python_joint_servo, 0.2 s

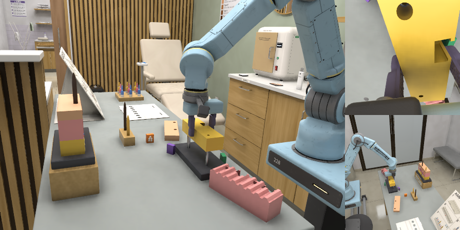R joints -16 29 -25 111 4 51 58, 525 -19 96, 0 0 -100, -100 0 0, 50. Torso joints 503. Camera 832 620 360, -34 -89 -30, -94 35 3
arm.servo_j([-0.287, 0.501, -0.436, 1.930, 0.064, 0.898, 1.018])
arm.gripper.move(0.050)
torso.move(0.503)

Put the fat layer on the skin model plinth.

arm.servo_j([-0.284, 0.505, -0.433, 1.931, 0.070, 0.891, 1.015])
arm.gripper.move(0.042)
